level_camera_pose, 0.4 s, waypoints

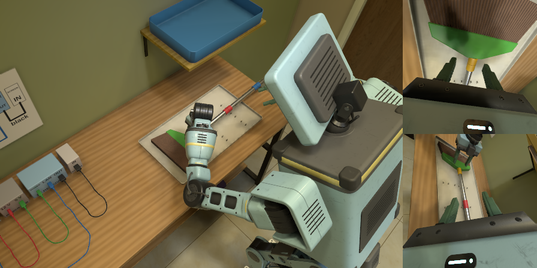R 329 1080 981, -89 44 -11, -44 -78 45, 55. L 51 1214 864, -9 98 19, -71 -19 68, 61. Base. Camera 1285, 5 81 58, 100 -6 0
R582770495411544489456422545055 L513803466491598519429481568061 B500500500

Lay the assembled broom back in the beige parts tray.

R582770495411544490456422544055 L516791449471587539436452560065
